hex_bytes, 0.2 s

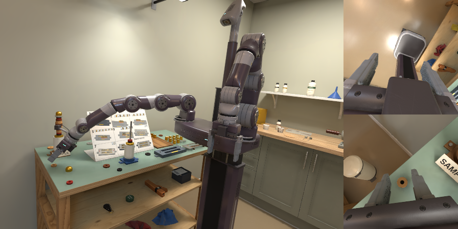R -570 452 950, -61 78 -11, -18 0 98, 45. L 221 261 708, 1 100 1, -81 0 59, 94. Base. Camera 1363, 2 18 98, 100 -10 0

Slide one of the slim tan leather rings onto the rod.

7C67EF857800800800854800800800800800800000800800800
